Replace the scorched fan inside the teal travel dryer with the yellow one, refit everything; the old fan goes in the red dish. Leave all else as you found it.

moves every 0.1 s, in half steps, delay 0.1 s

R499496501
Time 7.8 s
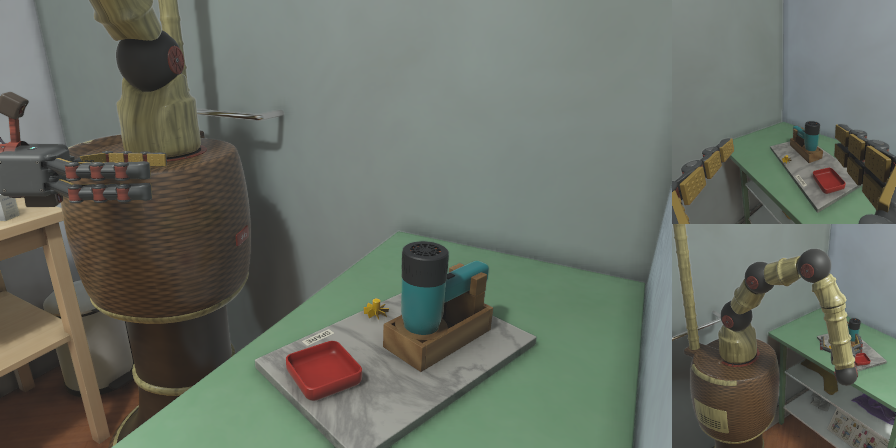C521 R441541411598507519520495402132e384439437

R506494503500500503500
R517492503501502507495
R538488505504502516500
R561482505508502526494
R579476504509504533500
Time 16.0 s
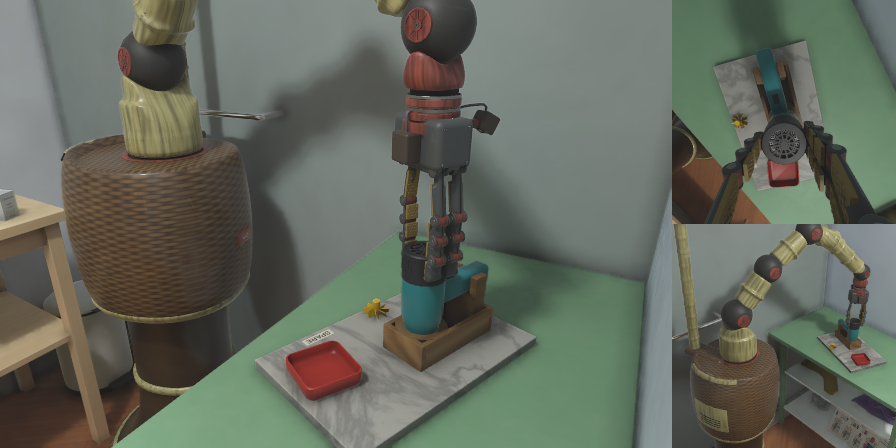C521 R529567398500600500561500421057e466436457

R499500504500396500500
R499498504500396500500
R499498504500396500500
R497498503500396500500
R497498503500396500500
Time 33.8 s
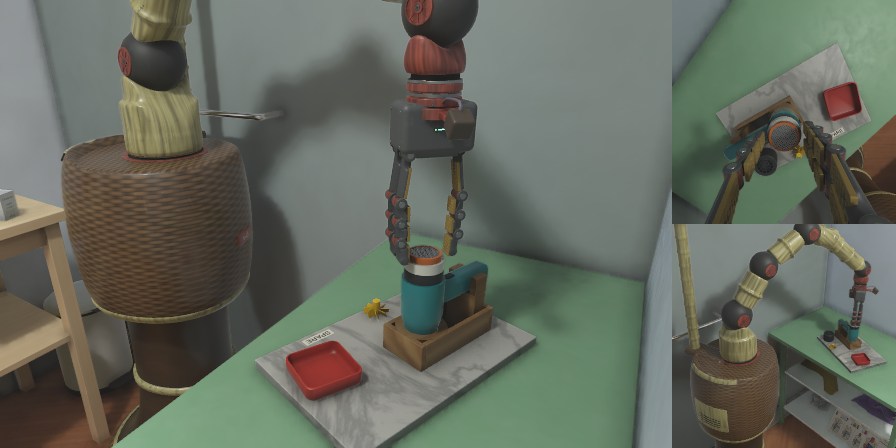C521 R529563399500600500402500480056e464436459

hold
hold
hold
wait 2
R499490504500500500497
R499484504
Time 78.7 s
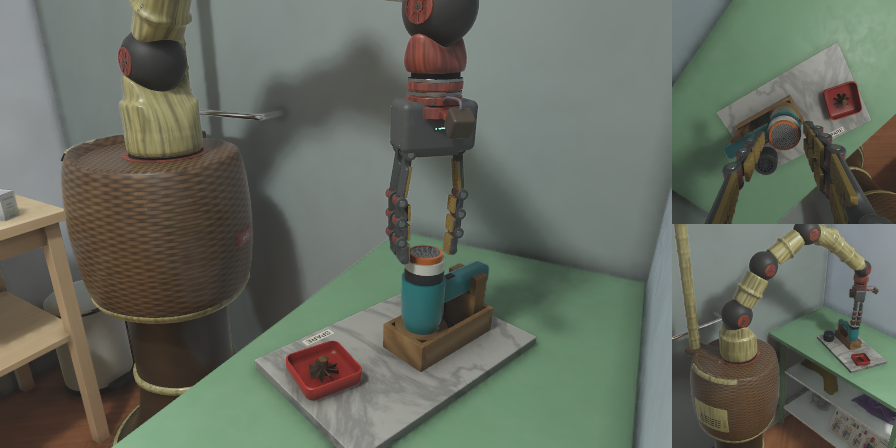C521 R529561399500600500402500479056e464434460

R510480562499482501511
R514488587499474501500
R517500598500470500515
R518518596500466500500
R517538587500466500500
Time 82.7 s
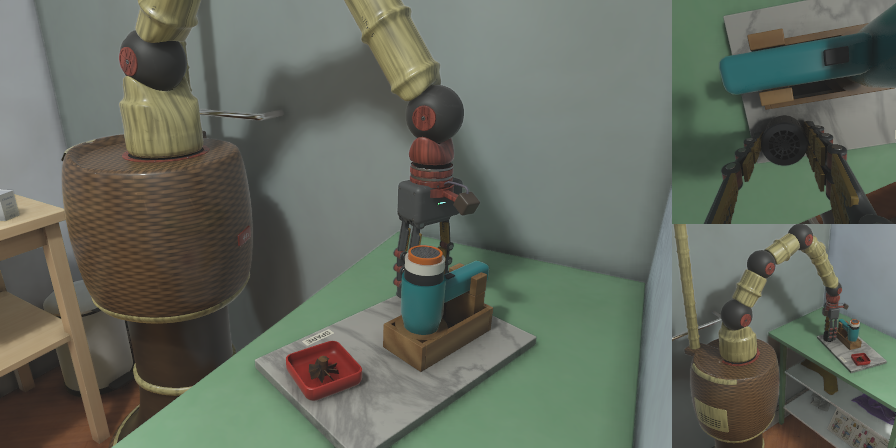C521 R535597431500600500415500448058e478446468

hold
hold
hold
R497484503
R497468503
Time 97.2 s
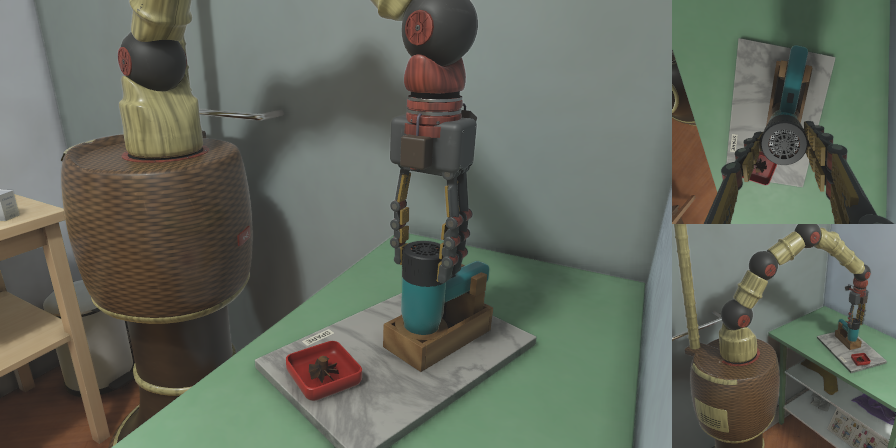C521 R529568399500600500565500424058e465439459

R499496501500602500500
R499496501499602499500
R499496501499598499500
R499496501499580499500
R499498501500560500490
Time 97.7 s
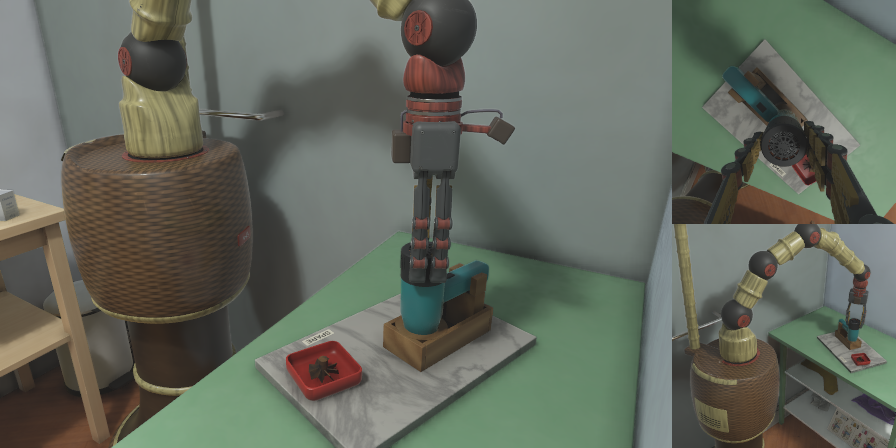C521 R529568398500600500479500402059e465439459

R499498501500538500500
R497498503500522500500
R497498503500520500500
R497500503500524500500
R496500504500518500500
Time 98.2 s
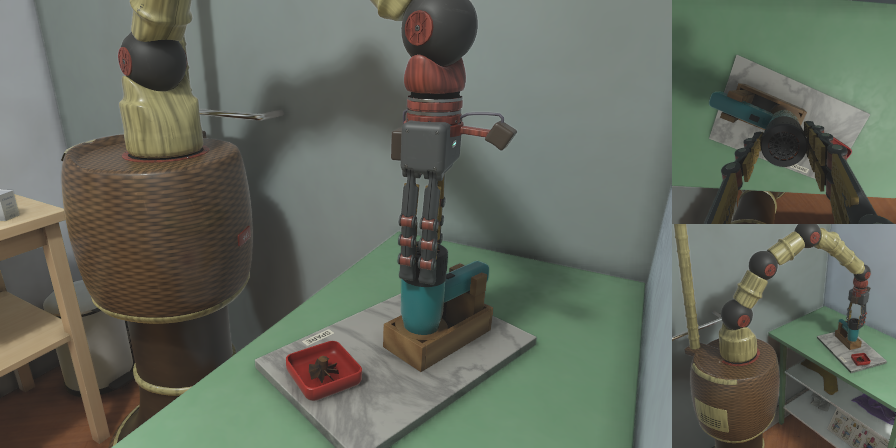C521 R529568398500600500453500411058e465439458

R496500504500512500500
R497500503
hold
hold
hold
R497500503500510500522
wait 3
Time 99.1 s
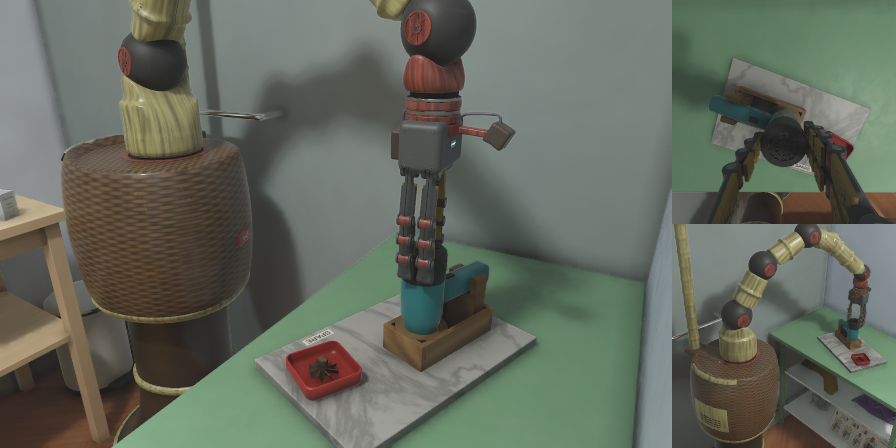C521 R529568398500600500451500413057e465439459

hold
hold
hold
hold
R497494503500500500500
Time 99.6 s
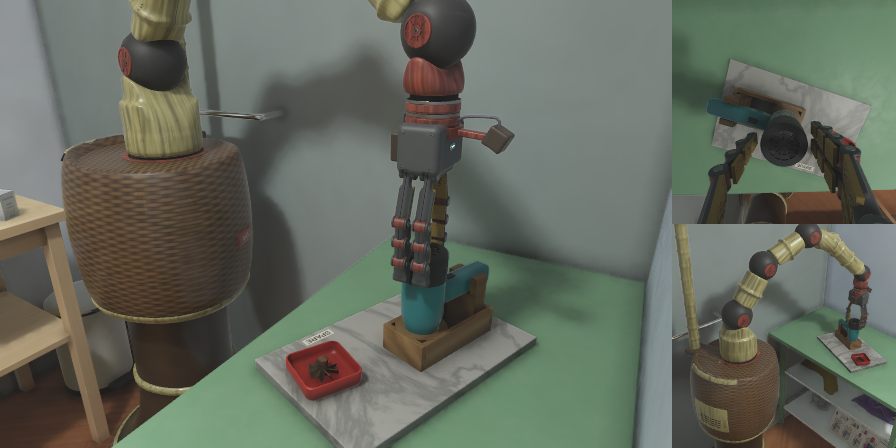C521 R529569398500600500448500415079e465439458

hold
R499490501
R500478503
R499456504
R496432504
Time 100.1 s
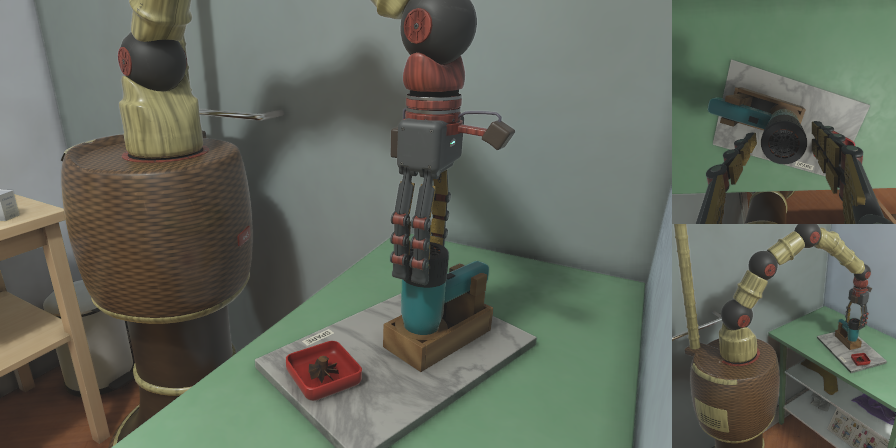C521 R529566398500600500448500415079e464437460

R493424507497500497503
R487438513494500494503
R486454517489500488507
R484462518481500480500
R481464518476500476512
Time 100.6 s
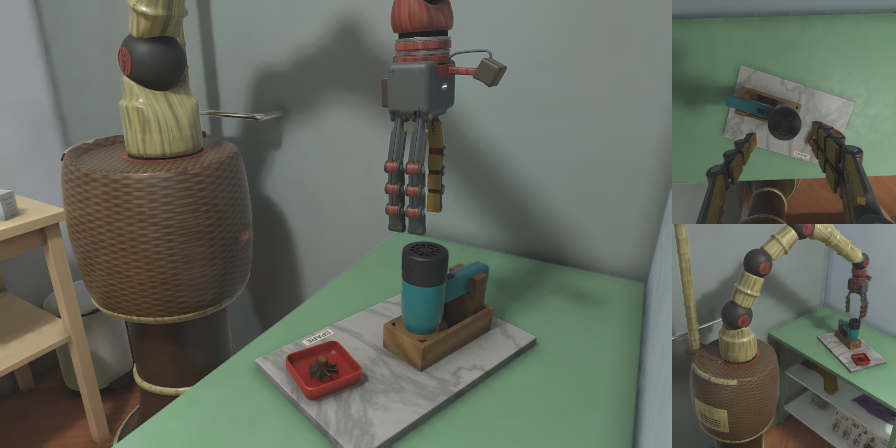C521 R526551401507600493448498415081e454424469

R477462522475500474500
R476462524474500473507
R477464525475500471500
R480466522479500476505
R481472518482500481500
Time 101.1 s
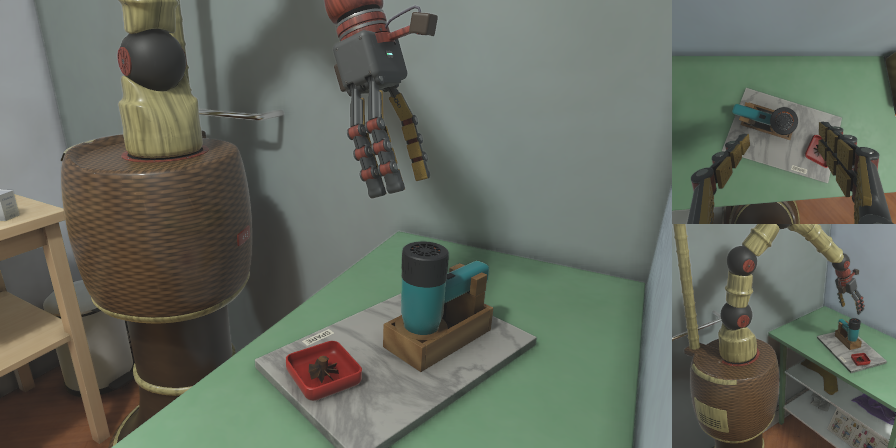C521 R521541406532590470446491416098e437413485

R488480511487500487500
hold
R499496501
R499498501500500500500
hold
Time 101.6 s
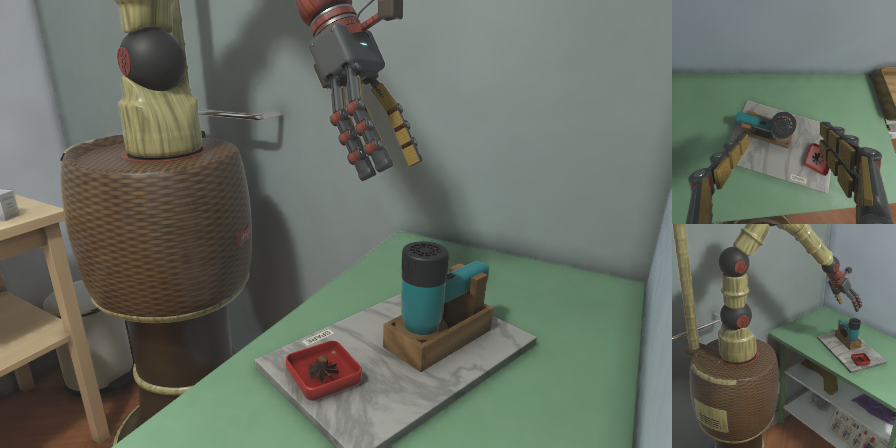C521 R519538408539585464445489417100e434411488

hold
hold
hold
hold
hold
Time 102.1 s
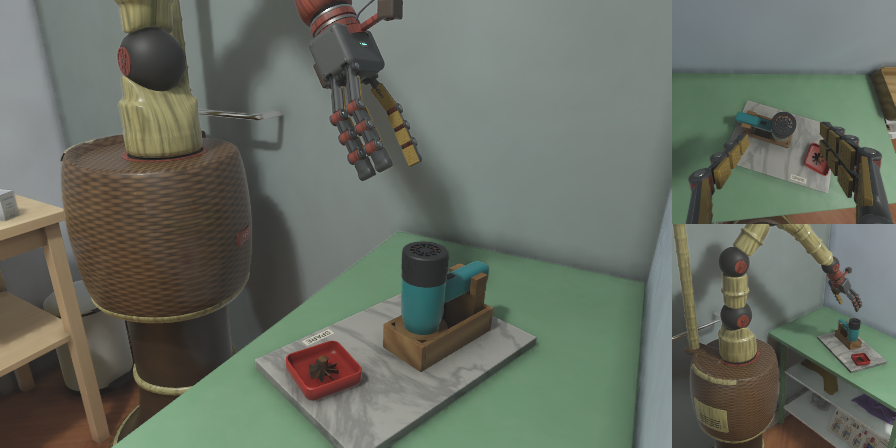C521 R519538408539585463445489417100e433411489

hold
hold
hold
hold
hold
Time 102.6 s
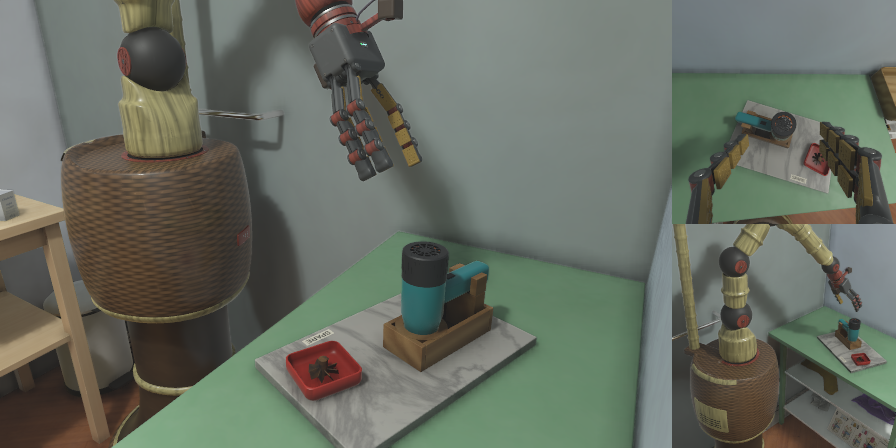C521 R519538408539585463445489417100e433411489

done
